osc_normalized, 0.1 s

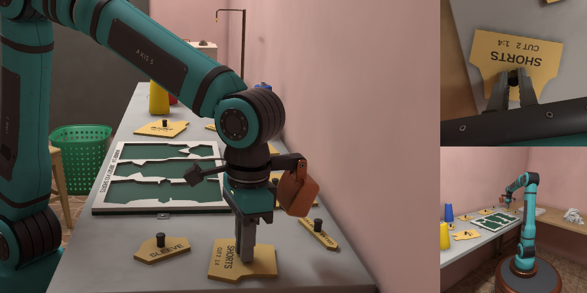R 575 -381 23, 0 0 -100, -26 96 0, 15. Camera 516 -1068 430, 2 95 -32, 100 -2 2

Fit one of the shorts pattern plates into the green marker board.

[-0.009, 0.011, 0.085, 0.000, 0.000, 0.000, 1.00]
